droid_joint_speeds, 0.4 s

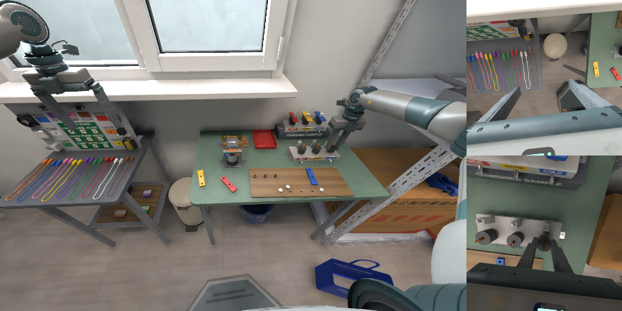R joints 94 59 -105 69 -84 80 -165, 653 -571 66, 0 0 -100, -11 -99 0, 35. L joints 110 53 -92 88 -79 104 -144, 626 394 293, 0 0 -100, 0 -100 0, 128. Torso joints 608. Base. Camera 136 -10 586, 70 -9 -71, -12 -99 0

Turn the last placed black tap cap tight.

[0.02, 0.00, -0.05, 0.01, 0.02, -0.03, 2.08, 0.77, 0.00, 0.00, 0.00, 0.00, 0.00, 0.00, 0.00, 0.00, 0.001, 0.000, 0.000, 0.000]
